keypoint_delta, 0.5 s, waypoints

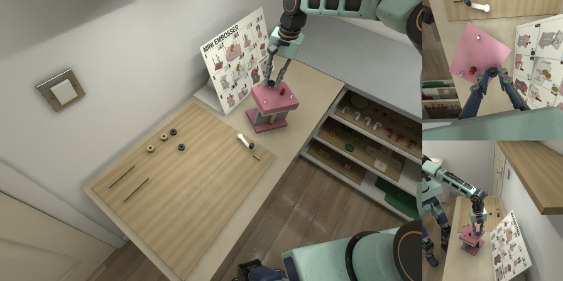R 256 561 658, 0 100 0, -89 0 45, 26. Base. Camera 743, 4 83 56, 100 -4 0

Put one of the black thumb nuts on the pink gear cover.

R500505500478501512524500489 B500500500
